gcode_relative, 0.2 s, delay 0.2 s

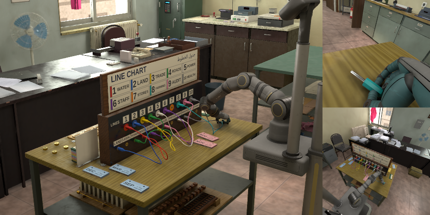R 519 -210 0, 24 -42 -87, -87 -50 0, 4, tips 15 26 89, 15 48 90, 6 37 61. Base. Camera -736 1932 942, 60 -74 -32, -78 -63 -1

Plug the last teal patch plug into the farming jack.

G91 G1 X0.8 Y0.7 Z7.2 A0.0 B0.0 C1.5 S0.0
M100 (thumb) 1.4 2.0 -0.4
M100 (index) 1.2 -2.8 -1.1
M100 (middle) 0.0 0.0 -1.3
